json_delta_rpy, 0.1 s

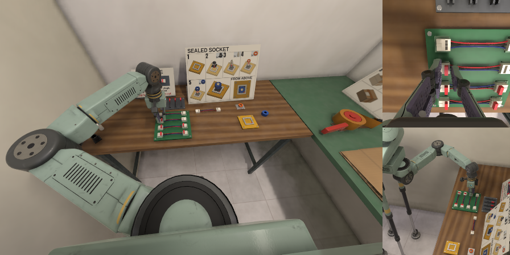R 693 109 822, 0 0 -100, 0 -100 0, 17. Base. Camera 230 -7 1325, 60 -6 -79, -9 -100 0

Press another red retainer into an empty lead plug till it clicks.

{"arm": {"position": {"x": 0.0, "y": 0.0, "z": 1.0}}}
